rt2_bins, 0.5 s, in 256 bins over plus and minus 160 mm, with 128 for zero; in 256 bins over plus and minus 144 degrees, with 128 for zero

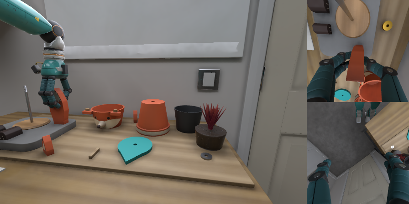R 419 -134 407, 0 0 -100, 0 100 0, 126, tips 0 -75 146, 12 74 147, -12 74 147. L 277 654 108, -5 -3 -100, 80 60 -6, 17, tips 0 17 144, 12 -17 146, -12 -17 146. Base. Head 46 13. Camera 173 68 226, 68 70 -22, 72 -70 0

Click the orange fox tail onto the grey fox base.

0 128 128 128 128 128 128 0 128 128 128 128 128 128 128 128 128 128 128 129 128 128 128 219 128 154 142 128 107 137 128 107 137 128 128 128 128 128
